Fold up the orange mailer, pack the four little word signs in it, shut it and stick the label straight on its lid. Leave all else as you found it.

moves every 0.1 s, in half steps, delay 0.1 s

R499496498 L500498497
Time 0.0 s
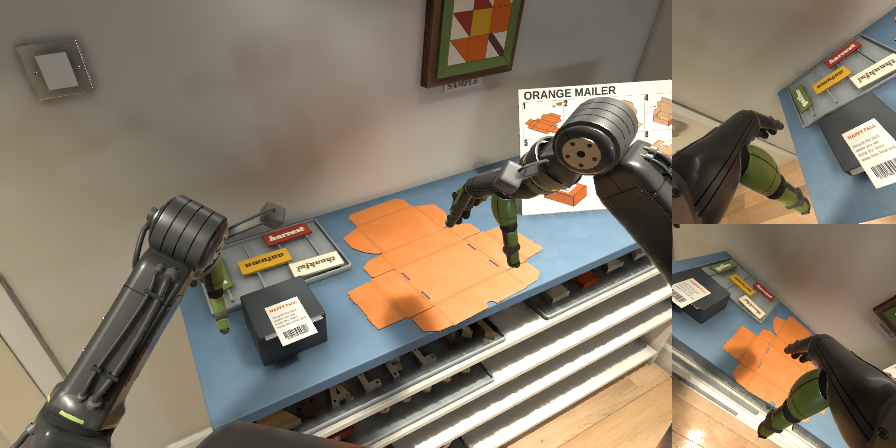C535 R548601377499600499449500586096t515488623i521606624m504606625r487607622l472604602e608600322 L446617364500600500552500414096t515512623i521394624m504394625r487393622l472396602e426607286

R499492498 L500494497
R500484497e503484498 L498484497e501484502
R499470496e503470498 L498468497e501470502
R498454497e495468506 L498454497e504460502
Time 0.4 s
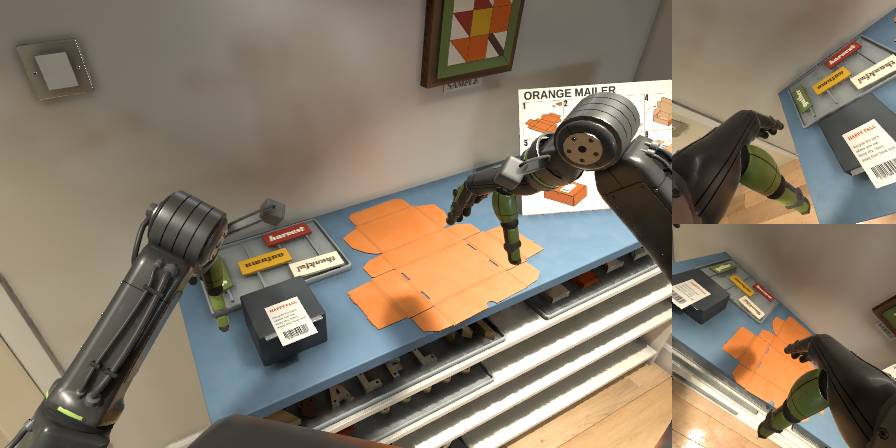C535 R548598377499600499449500586096t515488623i521606624m504606625r487607622l472604602e608597322 L446614364500600499552500414096t515512623i521394624m504394625r487393622l472396602e426604286

R498450497e491468509 L500452497e504458502
R499458498e497466502 L500460497e504462502
R499462498e502464499 L500464497e503464500
R499460498e502460499 L500460497e503462500
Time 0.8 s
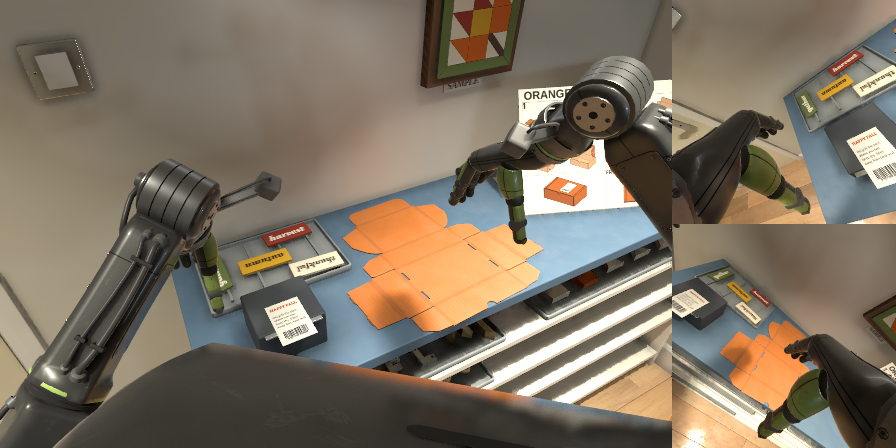C535 R548590377499600499449500586096t515488623i521606624m504606625r487607622l472604602e607592324 L446606364500600499552500415096t515512623i521394624m504394625r487393622l472396602e426597286

R499456496e502460499 L499458498e503458500
R499456496e503458498 L499458498e503458500
R498458497e503458498 L499460496e500458500
R499458498e502458499 L499458496e500458500
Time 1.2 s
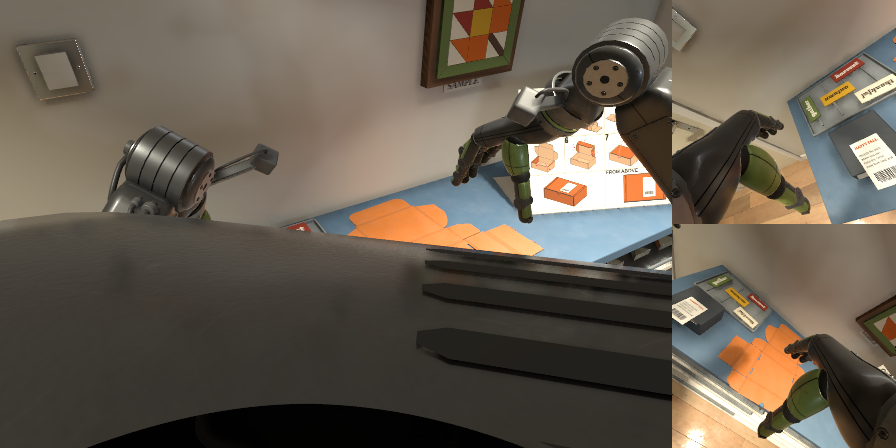C535 R548580377499600499449500586096t515488623i521606624m504606625r487607622l472604602e607581323 L446596364500600499552500414096t515512623i521394624m504394625r487393622l472396602e426586286

R499458498e502460499 L498456497e503460500
R500456497e502460499 L499456498e504462499
R499458496e503458498 L500460497e503460500
R498464497e505458494 L500466497e500464500
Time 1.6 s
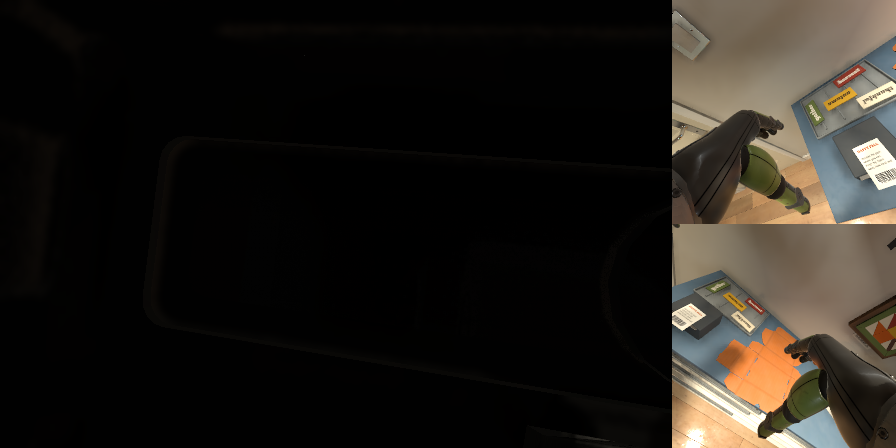C535 R548572377499600499449500586096t515488623i521606624m504606625r487607622l472604602e607572323 L446587364500600499552500414096t515512623i521394624m504394625r487393622l472396602e426578286

R498476497e511464488 L499476496e502474499
hold
hold
hold
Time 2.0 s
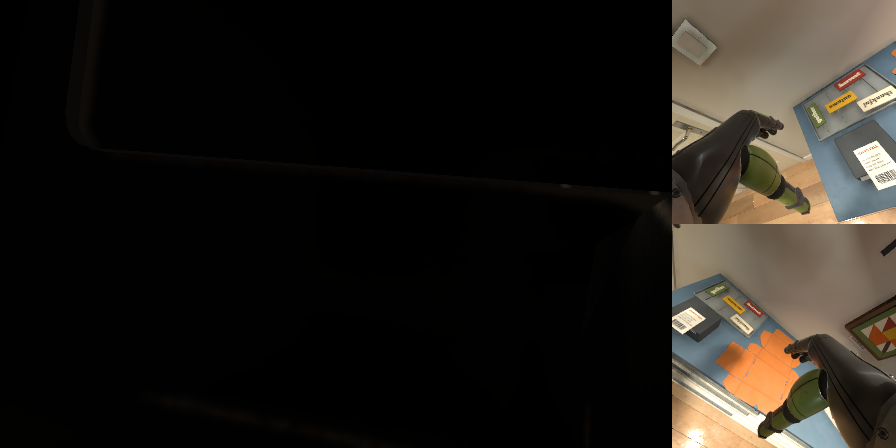C535 R548569377500600499449501586096t515488623i521606624m504606625r487607622l472604602e609567322 L446585364500600499552500414096t515512623i521394624m504394625r487393622l472396602e426575286

hold
hold
R462528485499484498500 L476522463499514498500e444512473
R423562471499468496500e482532515 L454546427497528500500e387516437
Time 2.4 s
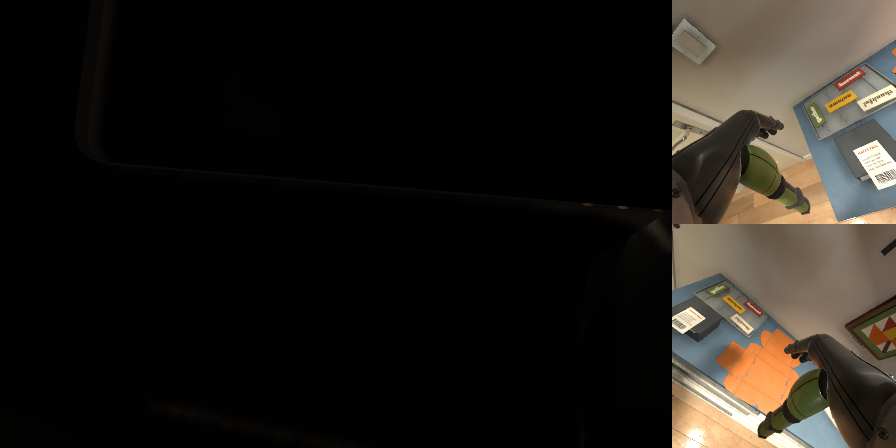C535 R546572376500600499445501584096t515488623i521606624m504606625r487607622l472604602e608569323 L445586362500600499548500412096t515512623i521394624m504394625r487393622l472396602e422576283

R403578463498460494500 L438562412494534499500e371510414
R404574465498460494500 L441558409493534497500e397518413
R411576467497460495500 L447560410493534497500e419538410
R414576468498462497500 L449558414493536497500e430540405
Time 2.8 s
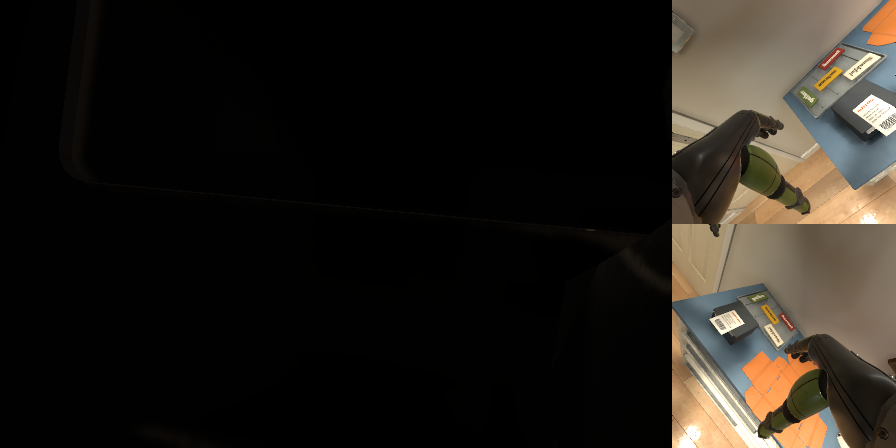C535 R525589369505600498423505564096t515488623i521606624m504606625r487607622l472604602e600579328 L432599343499600496525496403096t515512623i521394624m504394625r487393622l472396602e398581265

R413576466498462497500 L449556414493536497500e445542404
R410576466497460495500 L446556413493534497500e455544402
R408574467498460494500 L443558413493534497500
R409574468499462496500 L445558414494534499500
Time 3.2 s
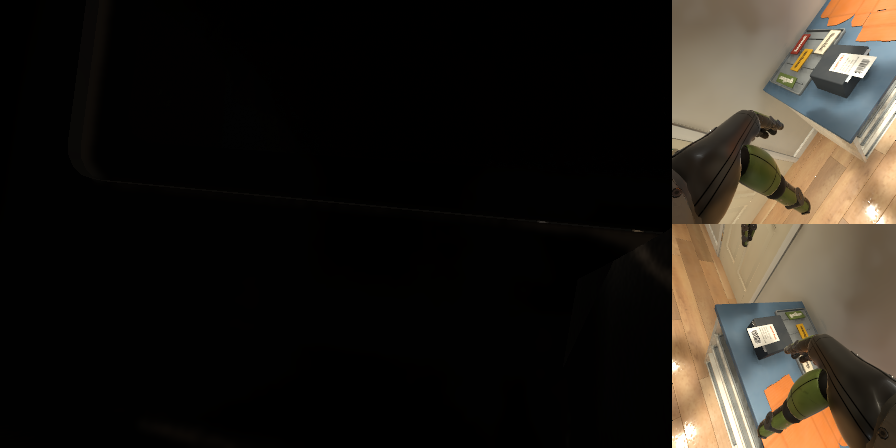C535 R506606362509600498408509538096t515488623i521606624m504606625r487607622l472604602e587590333 L421612325499600492499492400096t515512623i521394624m504394625r487393622l472396602e387590243

R411576467498462497500 L446558413494534499500
R413576466498462497500 L447556415494534499500
R411576467499462496500 L447556415494532499500
R417570468499464496500 L451552420494530499500
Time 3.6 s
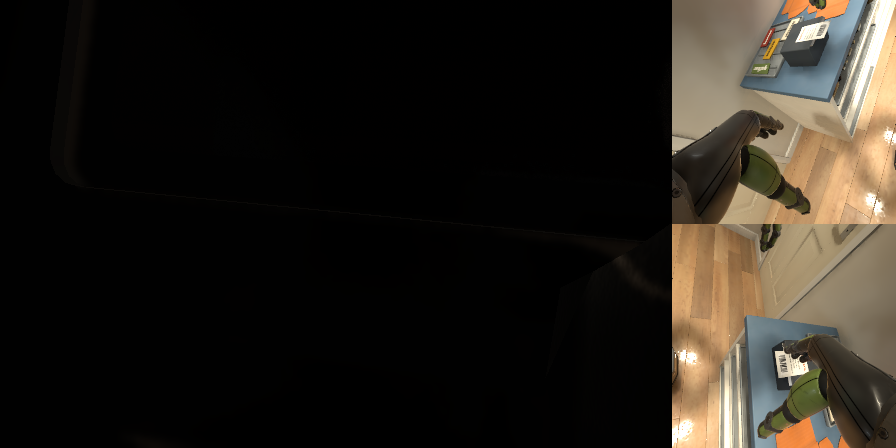C535 R486623356513599499401513510096t515488623i521606624m504606625r487607622l472604602e571600336 L409625307496599489474488404096t515512623i521394624m504394625r487393622l472396602e382591220

R449542480499476498500 L469532449496520498500
R483512493
L502498499
hold
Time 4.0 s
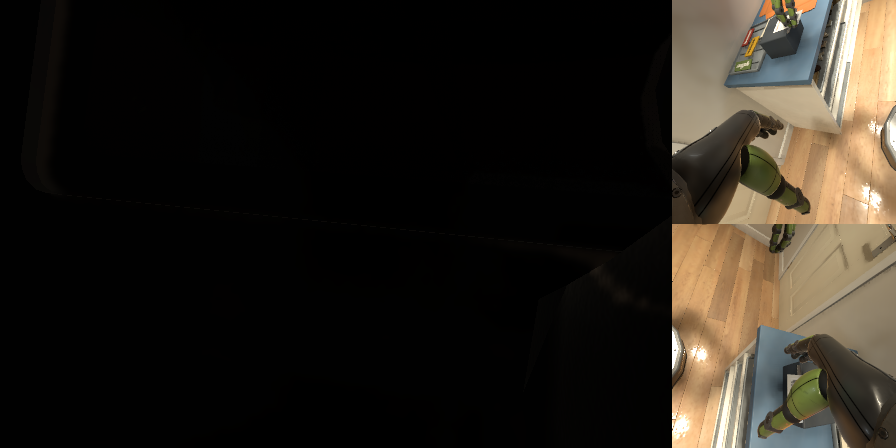C535 R479629353514599500401514500096t515488623i521606624m504606625r487607622l472604602e564602336 L405629301496599487466487407096t515512623i521394624m504394625r487393622l472396602e381590213

hold
hold
R503496498
L502496499
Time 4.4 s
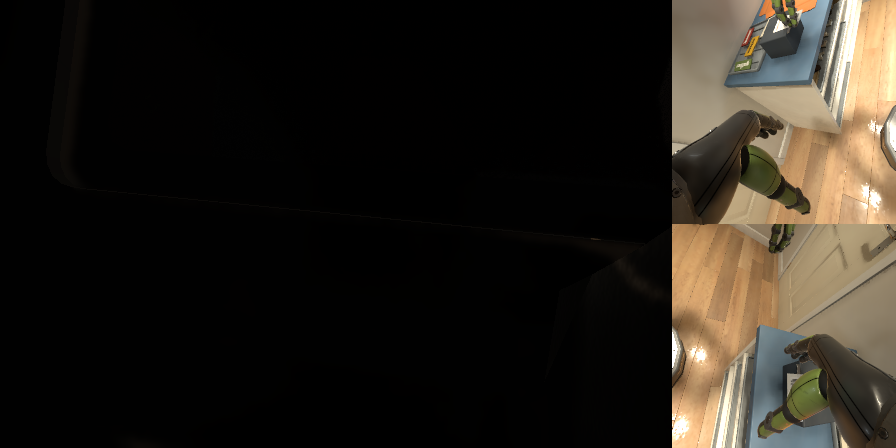C535 R479628353514599500401514500096t515488623i521606624m504606625r487607622l472604602e564602336 L405629301496599487466486407096t515512623i521394624m504394625r487393622l472396602e381590213

R503496498
hold
hold
hold
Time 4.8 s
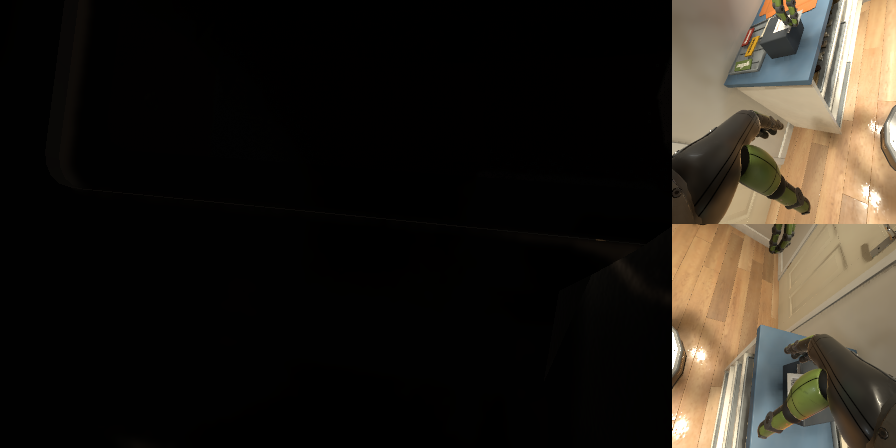C535 R480628353514599500401514500096t515488623i521606624m504606625r487607622l472604602e565602336 L405629301496599487466486407096t515512623i521394624m504394625r487393622l472396602e381590213

B500498500
B501493499
B503486498
B505478497
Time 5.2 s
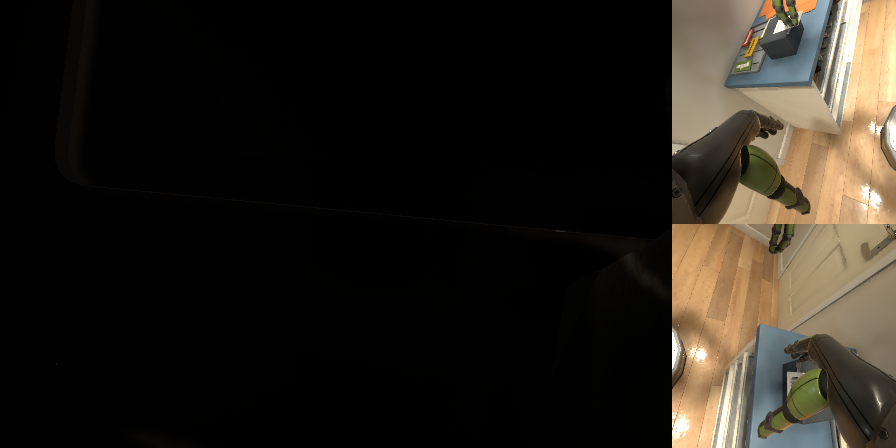C535 R482628354514599500401514500096t515488623i521606624m504606625r487607622l472604602e567602338 L407629302496599487466487407096t515512623i521394624m504394625r487393622l472396602e383590215

B506470497
B507463496
B508457495
B509451494
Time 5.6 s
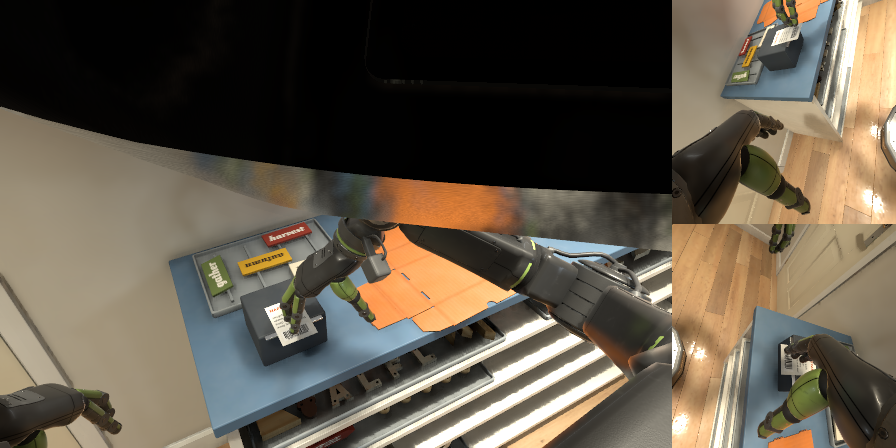C535 R495628366514599500401514502096t515488623i521606624m504606625r487607622l472604602e580602347 L419629314496599487465486407096t515512623i521394624m504394625r487393622l472396602e395591227

B510446494
B511442494
B512438493
B513434493
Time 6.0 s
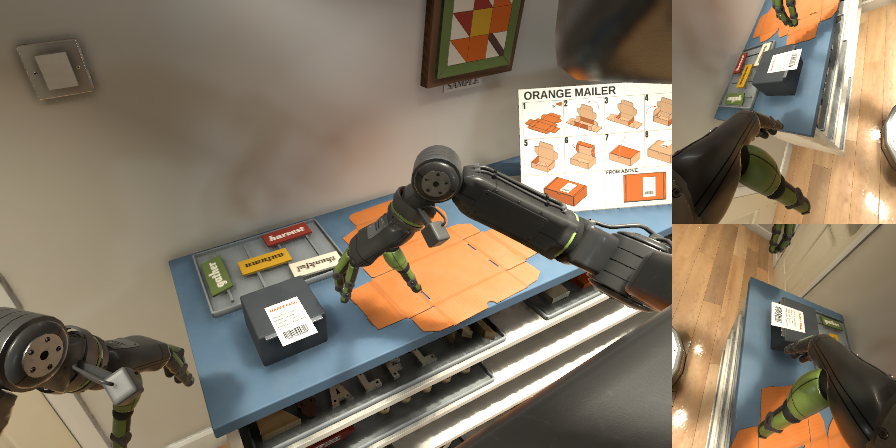C535 R516628383514599500401514503096t515488623i521606624m504606625r487607622l472604602e601602363 L440629333496599487463487408096t515512623i521394624m504394625r487393622l472396602e414590246

B513433492
B513432492
B512432492
B512432493
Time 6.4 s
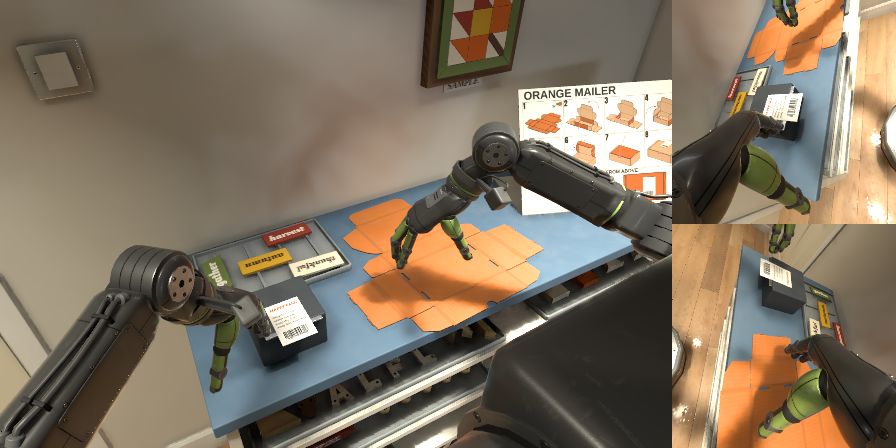C535 R542628402514599499401514506096t515488623i521606624m504606625r487607622l472604602e626602380 L465629354495599487461486409096t515512623i521394624m504394625r487393622l472396602e436590268

B512434493
B513436493
B512439493
B511443493
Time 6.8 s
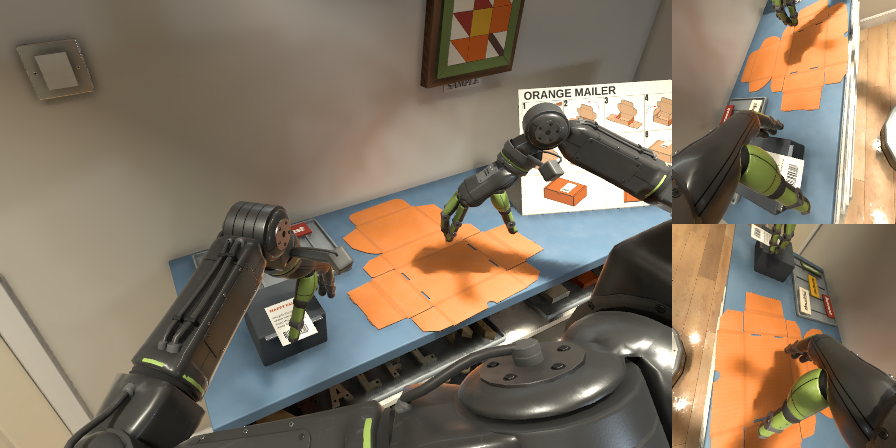C535 R568628420514599499401514508096t515488623i521606624m504606625r487607622l472604602e651602397 L489629374495599487459486410096t515512623i521394624m504394625r487393622l472396602e458590288

B510449494
B509454495
B507460496
B506467496
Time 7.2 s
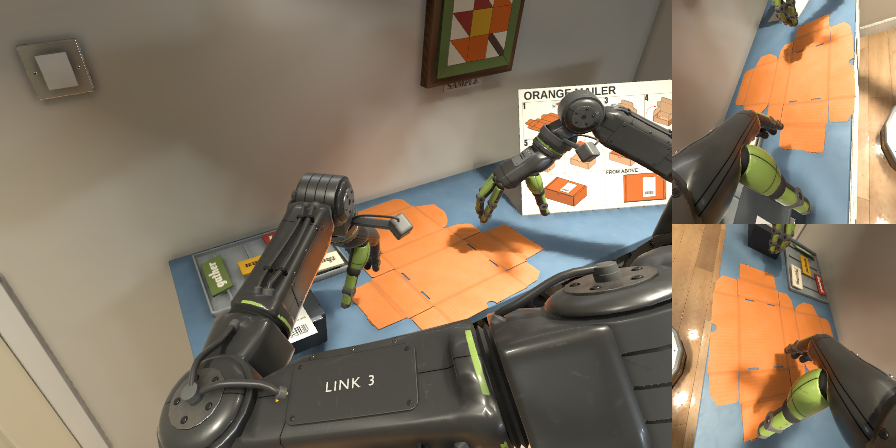C535 R586628433514599499401514509096t515488623i521606624m504606625r487607622l472604602e669602408 L506629388494599487457486411096t515512623i521394624m504394625r487393622l472396602e474590303

B505474497
B504481498
B502489499
hold
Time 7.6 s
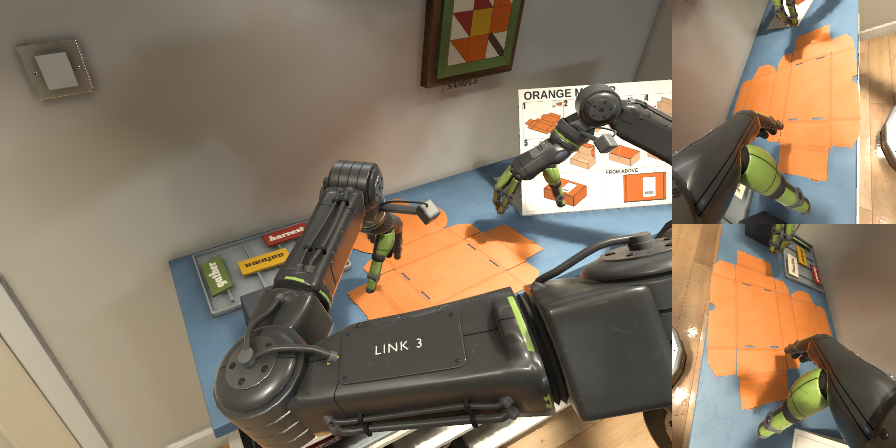C535 R594628439514599498401514510096t515488623i521606624m504606625r487607622l472604602e676602413 L514629394494599487457486411096t515512623i521394624m504394625r487393622l472396602e482590309

hold
hold
hold
hold
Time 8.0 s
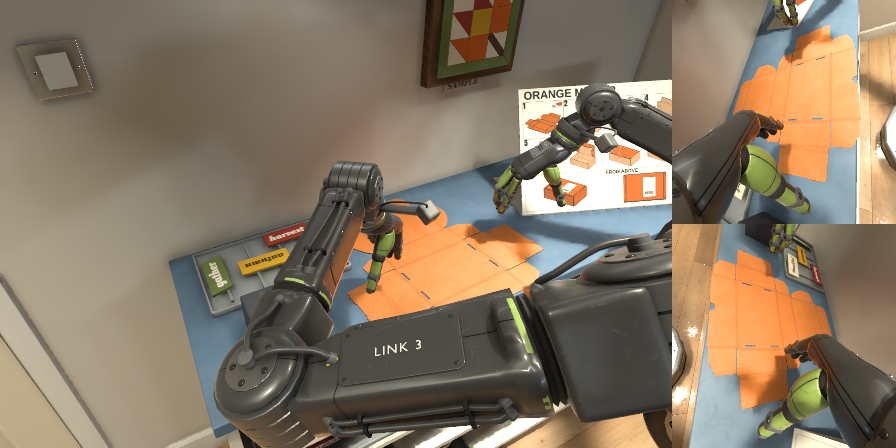C535 R593628438514599499402514510096t515488623i521606624m504606625r487607622l472604602e676602413 L514629394495599488457486411096t515512623i521394624m504394625r487393622l472396602e482590309

hold
hold
hold
hold
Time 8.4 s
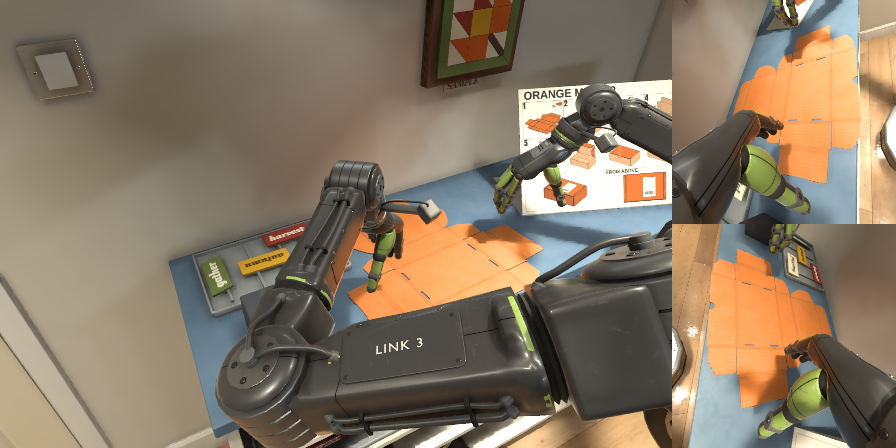C535 R594628438514599499402514510096t515488623i521606624m504606625r487607622l472604602e676602413 L514629394495599488457486411096t515512623i521394624m504394625r487393622l472396602e482590309

Rt509505502i500504498m500501500
Rt540530500i501512494m500511498r500505499l500501499
Rt558560485i504528483m500526493r498515494l497504497
Rt546583464i505535474m500534486r497523488l493512491
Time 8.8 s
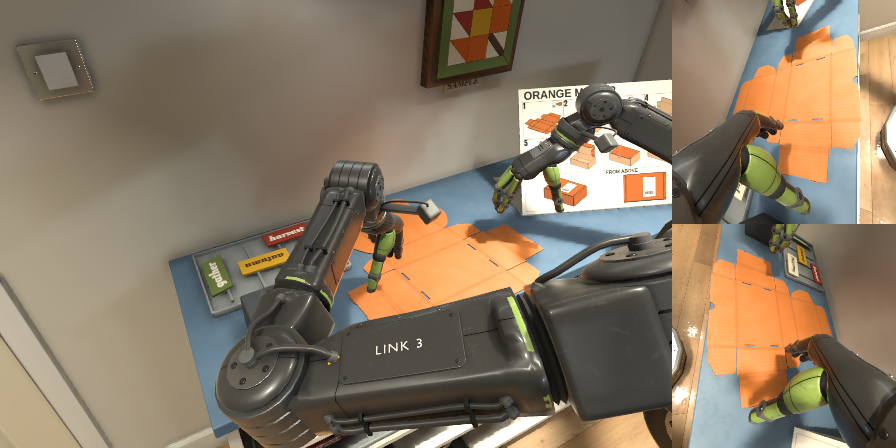C535 R594628438514599499402514510087t556517622i522617619m504620623r487613620l472604603e676602413 L514629394495599488457486411096t515512623i521394624m504394625r487393622l472396602e482590309

Rt504585453i505528477m500527485r496525484l490517485
Rt481557466i502513487m501516488l491515485
Rt483524486m501509492r498511490l494510489
Rt489506498i501500500m500501499r499505495l497504495
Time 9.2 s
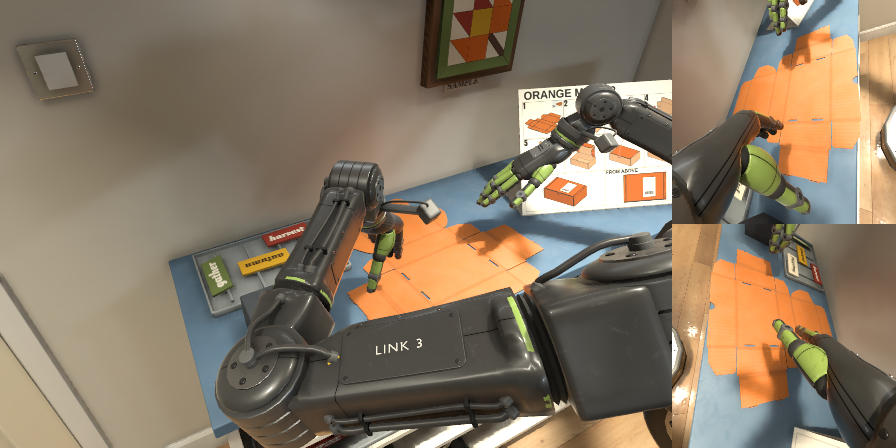C535 R594628438514599499402514510030t562600576i526641600m505649606r483639603l461620589e676602413 L514629394495599488457486411096t515512623i521394624m504394625r487393622l472396602e482590309

Rt494496507i502494506m500472516r500489508l499500500
Rt490489514i503485513m500415512r504436519l504468518
Rt484482516i502480515m501398468r507401487l513427507
Rt478483511i501479512m501430441r506419446l517422470
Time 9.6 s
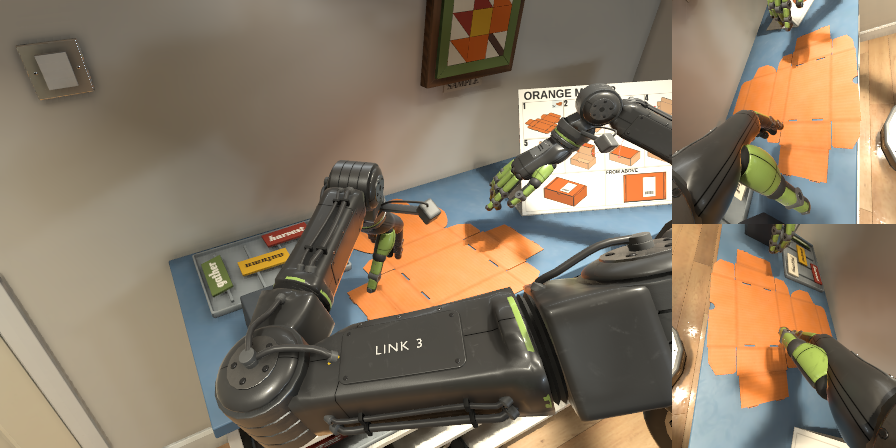C535 R594628438514599499402514510000t549590590i529624615m505562614r487572617l468583605e676602413 L514629394495599488457486411096t515512623i521394624m504394625r487393622l472396602e482590309

Ri500487506m501478451l509453452
Rt491496501i500495501r501496472
Rt498497500i500496501m500500494r500500493l503500489
Rt500498500i501502498m500500498r500501495l501501495 Lt500498501i500502501m500502500r500502500l500502501
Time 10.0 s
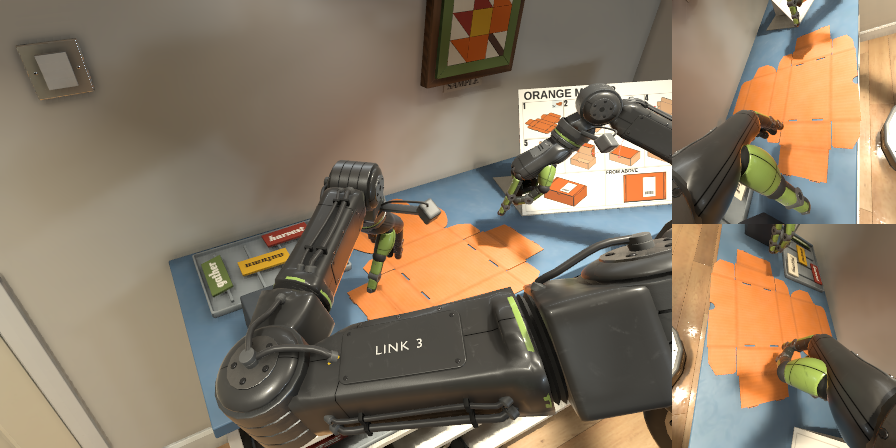C535 R594628438514599499402514510000t532580595i528606624m506540565r490536562l478536558e676602413 L514629394495599488457486411096t515512623i521394624m504394625r487393622l472396602e482590309

R476510504496492508500t500499499i501504497 L511500485511498495500t500489501i500512501m500512500r500512500l500509505
R443528513490482514500t500500499i500505497r500501498 L525504466526496489500m500512500r500512500l500508504
R424538517487476519500i500505497 L531506454536496485500t500487500i500512500m500512500r500512500l501507503
R419538518487474524500i500504497 L531506451539494482500t500488500i500511500m500512500r500512500l501511503
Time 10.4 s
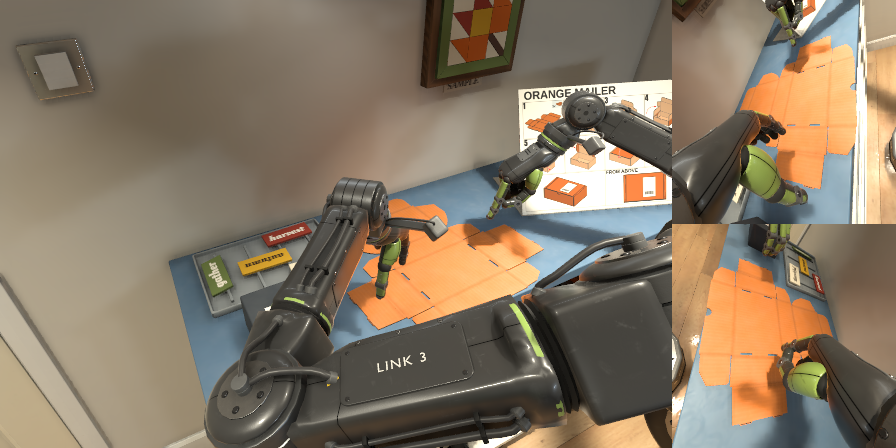C535 R583634441506600493400506498000t533578594i528606624m506540564r490537559l478537555e668605413 L518630389501600503458504409078t515500624i521408625m504407625r488406622l473406608e481589295

R421538519487474524500i501504497 L533506453540494484500t500487500i500512500m500512500r500512500l500513502
R422538521489474522500i501504497 L534506454538494485500t500486500i500511500m500512500r500512500l499511500
R432534518489478520500i501504497 L530506462532496487500t500488500i500511500m500512500r500512500
R446528514492482516500 L523504469525498487500t500490500i500512500m500512500r500512500l500508499
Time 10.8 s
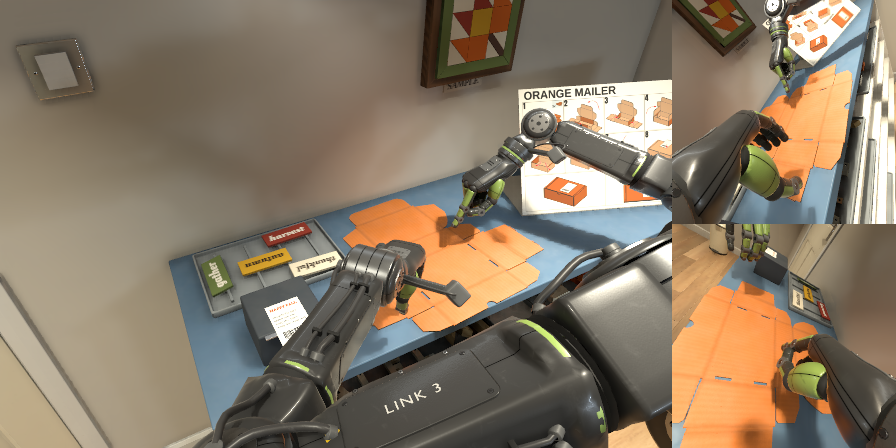C535 R566642444493598483403489480000t533578594i528606624m506540564r490537559l478537555e650606414 L525632380511595530463532413046t515483624i521423626m504422625r488422622l473422609e482579277

R456522514495486513500i500504497 L520502473522496489500t500491500i500505500m500510500r500507500l500504500
R462520512496488512500i500504497 L522502475520498491500t500498500i500506500m500505500r500505500l500505500
R477524506496492508500i500504497 L524504478519500492500t500497500m500503500r500503500l500504500
R491528501i501504497 L521504481515500494500t500498499
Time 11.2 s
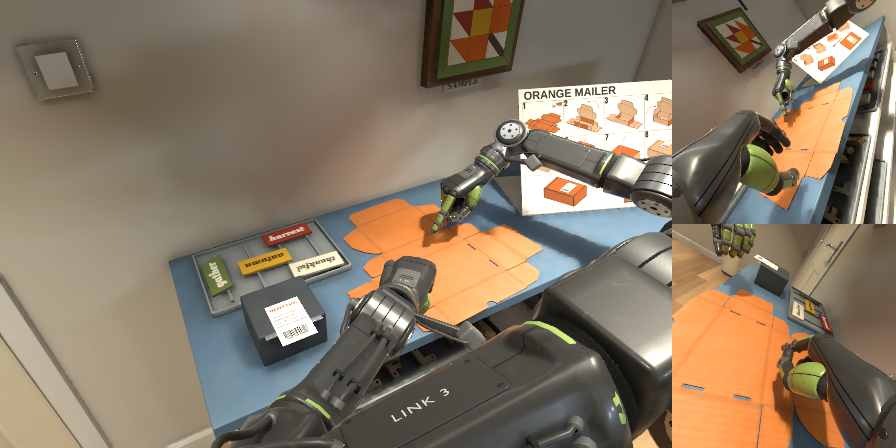C535 R557648446487597478406480471000t533578594i528606624m506540564r490537559l478537555e638603414 L529632376517588545467548419030t515477624i521432626m504432625r488431622l472428609e484577270

R498532501501500502500i501504497 L518504480513498494500t501489498i500506499m500504499
R498532501501500502500i501504497 L515502480514498495500t500497499i500502499m500501499
R498532501i500504497 L513504481514498495500t500501501i500499500m500499500
R500532500i500504497 L520510476521496492500
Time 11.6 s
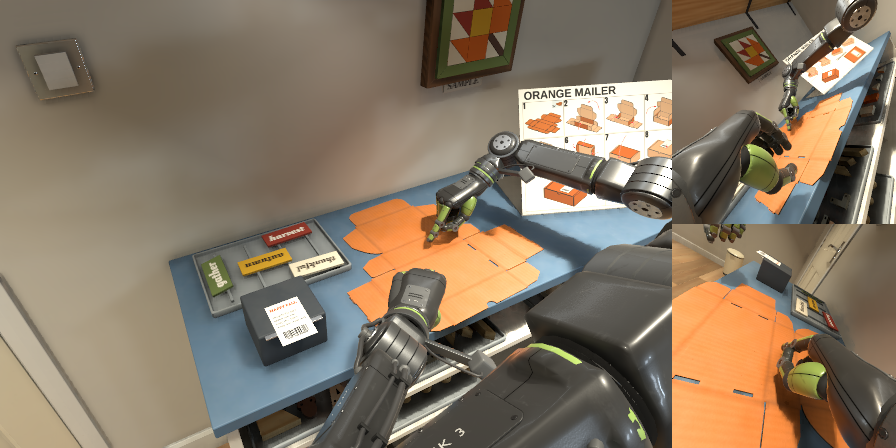C535 R557655446486596477407480471000t533578594i528606624m506540564r490537559l478537555e634604413 L532633372521582554470558424022t515471623i521435625m504434625r488432622l473430609e490583262

R501532502i500504497 L533518470531494488500e583578434
R502526499i501504497 L543526467538494488500
R504522499i500503498 L549532473538494488500
R506522488i499502498 L550536477538494488500
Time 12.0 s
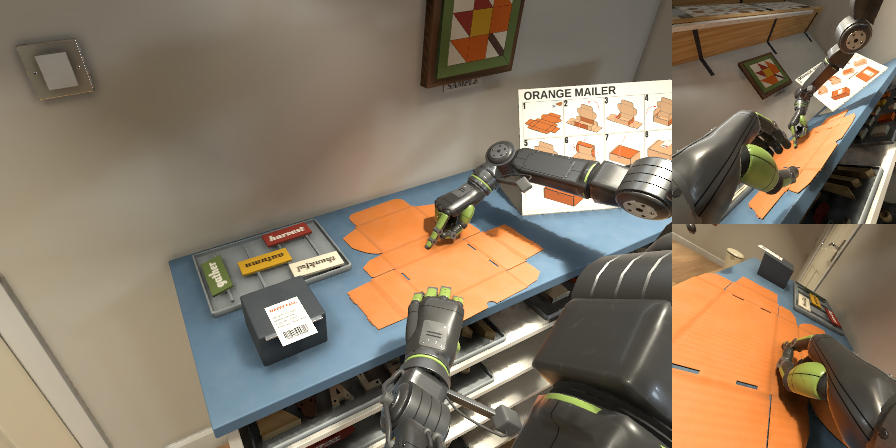C535 R557659446484596477407478471000t533578594i529609623m506540564r490537559l478537555e632604412 L539637367524566571478575438026t515474625i521433625m504432625r488432622l473430609e504596251

R512520472i499501498 L548538478540494487500
R518518460501498494500i500500498 L547538479540494487500
R522514458i501496499 L548536481538494488500
R522510458i502494500 L544538496538498495500
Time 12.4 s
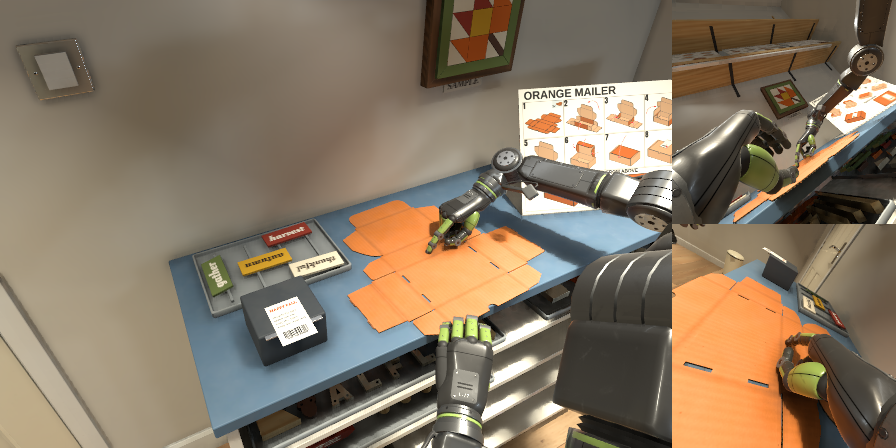C535 R559660441484596477407477471000t533578594i528617618m506540564r490537559l478537555e638609410 L549644363525540588488592461026t515474625i521433625m504432625r488432622l473430609e526612247

R523510459 L535540522538502505500
R523510459i502493502 L527542542537504511500
R521508461i501492503e539516490 L525544549536506514500
R516508471i501491504e527508493 L518532536527506510500
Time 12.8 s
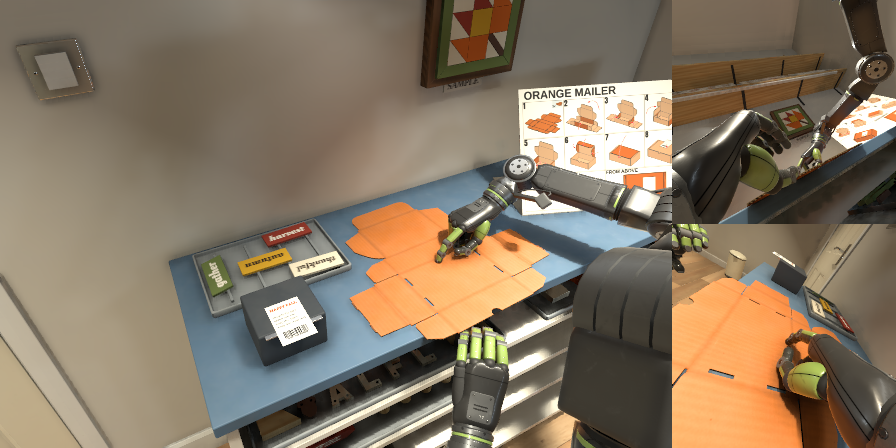C535 R563661433484596478407478472000t533578594i529616616m506540564r490537559l478537555e649616406 L557654369526511596484598493026t515474625i521433625m504432625r488432622l473430609e538629263

R510508486i501490505e510504498 L509512516
hold
Ri500489505
R505508494i500489505
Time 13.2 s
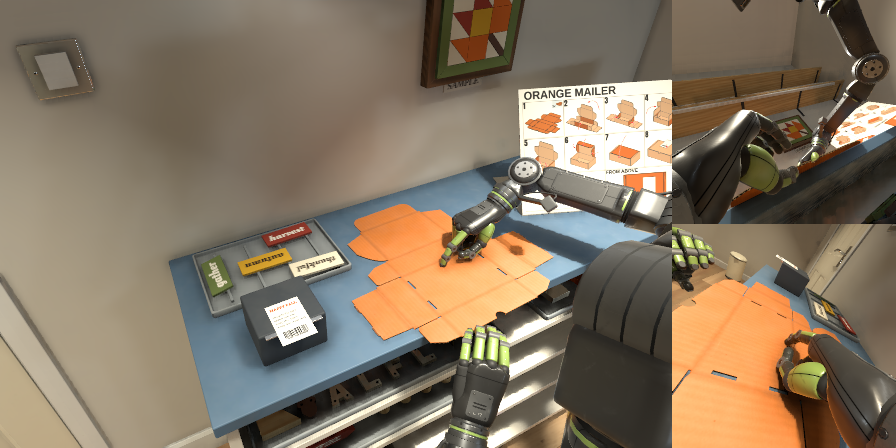C535 R563660431483596477407477472000t533578594i529615617m506540564r490537559l478537555e650617406 L558655371527507596482598498026t515474625i521433625m504432625r488432622l473430609e539632268

R510510483i500489505 L497498500
R519512467i501488505 L496498498
R523512457i501489505 L496500498
R525512456i501488505 L496500498500502500500
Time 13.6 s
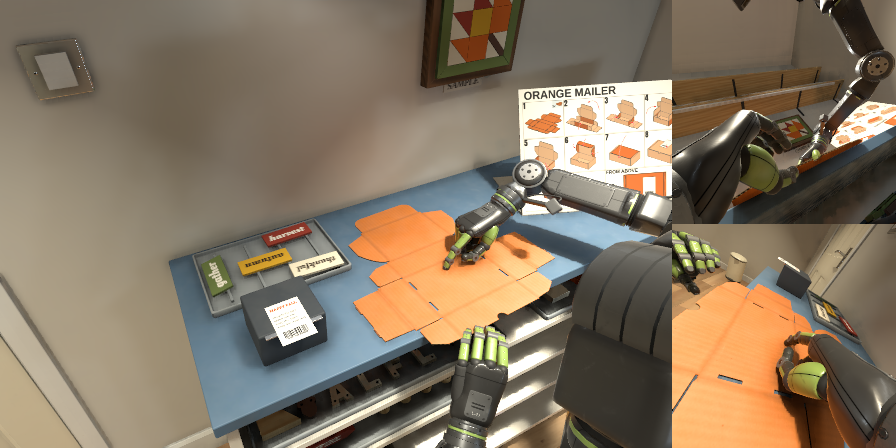C535 R565660427483596477407477472000t533578594i529614619m506540564r490537559l478537555e655619403 L558655371527508596482598497026t515474625i521433625m504432625r488432622l473430609e538631267

R519512465 L494498499
Ri500486505 L497498500
Ri500485506
Ri499484506
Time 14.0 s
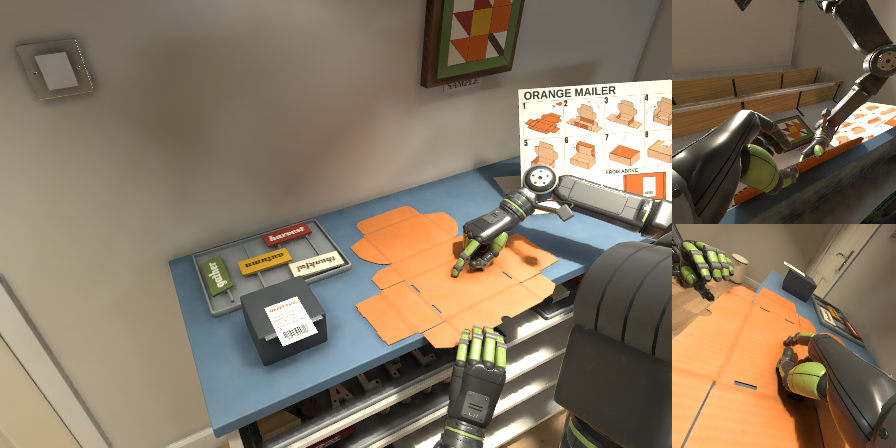C535 R567660423482596477407476472000t533578594i530613620m506540564r490537559l478537555e658620402 L557655371528507596482598498026t515474625i521433625m504432625r488432622l473430609e538631268

Ri499483506
Ri499486505
Ri499486505
hold
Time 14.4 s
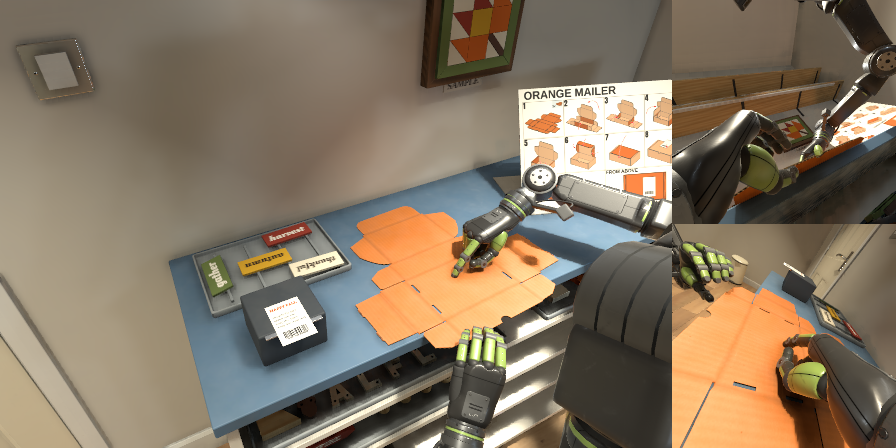C535 R567660423482596477407476472000t533578594i530612621m506540564r490537559l478537555e658620402 L557655371528507596482598498026t515474625i521433625m504432625r488432622l473430609e538631268

L500500503
Ri499485504
hold
hold
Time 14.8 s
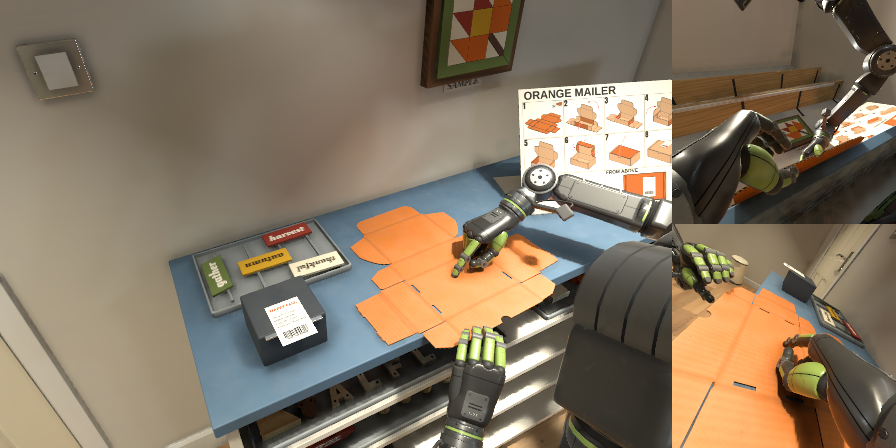C535 R567660423482596477407476472000t533578594i529612621m506540564r490537559l478537555e658620402 L557656371528507596482598498026t515474625i521433625m504432625r488432622l473430609e538631268

R507502495i498484504 L502498516t500494500i500505500m500505500r500505500l500505500
R508488497i498483504 L504498534
R511474505 L507498541t500495500i500505500m500505500r500505500l500505500
R512464514499498496500 L509500540t500495500i500505500m500505500r500505500l500505500
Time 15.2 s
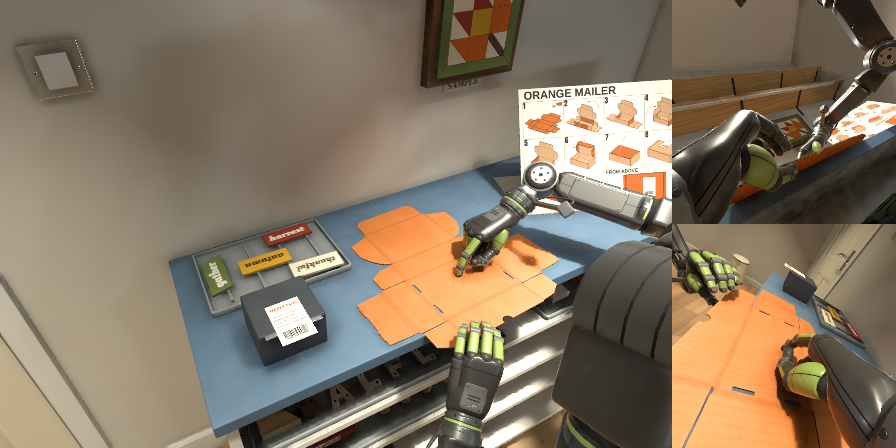C535 R568657423484596477407478471000t533578594i528598624m506540564r490537559l478537555e659619403 L558655377528507596482598498016t515468625i521438625m504437625r488437622l472435609e538633272

R509470533495498496500i500502500 L510500539t500495500i500505500m500505500r500505500l500505500
R505486553492498499500i501512498 L511498536t500495500i500506500m500505500r500505500l500505500
R504496561490498500500i501513497 L506498523t500495500i500506500m500505500r500505500l500505500
R504496561490498500500 Lt499495500i500506500m500505500r500505500l500505500
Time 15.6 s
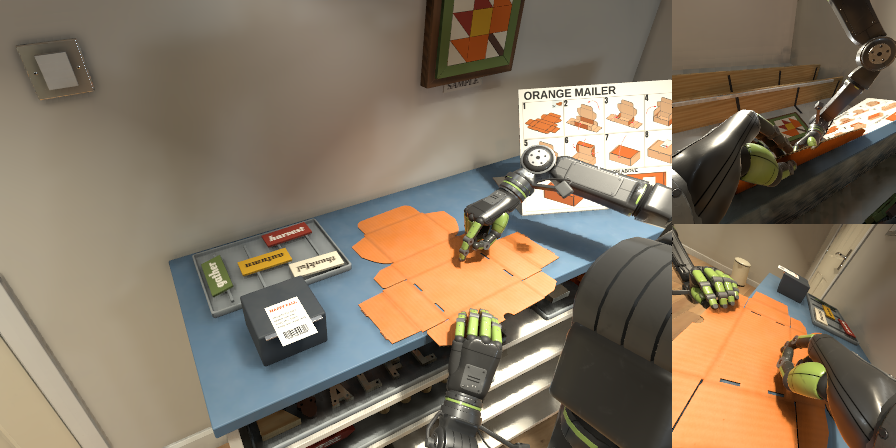C535 R570653433486595471407477471000t533578594i528606623m506540564r490537559l478537555e654614408 L560656384528508596482598498004t516463625i521445626m504444625r488443622l472441609e539636277

R505496560492498499500 Li500505500m500505500r500506500l500505500
R504498558492498499500 Lt500493497i500505498m500501499r500507500l500506500
R503510547493500500500i500501500 L499498498t502480492i499511495m500503498
R503524532496500501500 Lt504468484i498517491m500506496
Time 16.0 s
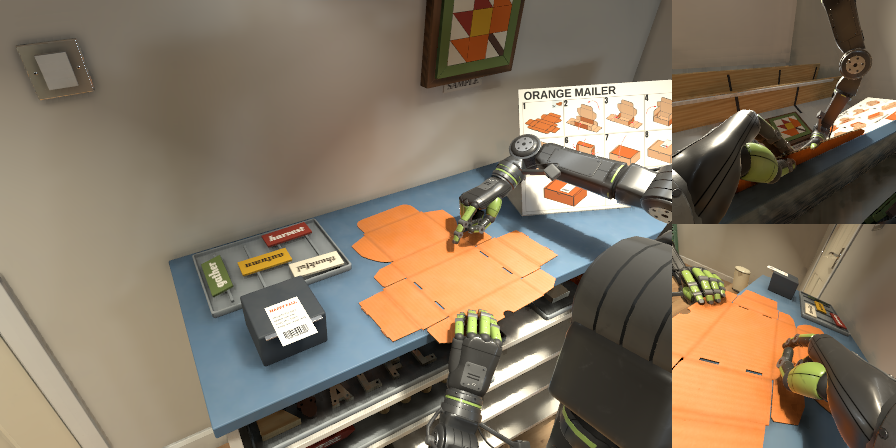C535 R570654445486592464407476472000t533578594i529610622m506540564r490537559l478537555e642605414 L560656384528508596482598497000t515461624i521446626m504447625r487450622l472448609e539636277

R503530515 Lt504466482i498520490m501507496r501505497
R501526504 Li499521490m501507496r501506497l501501500
R500526500 Lt504468483
R501524502 Ll500501500
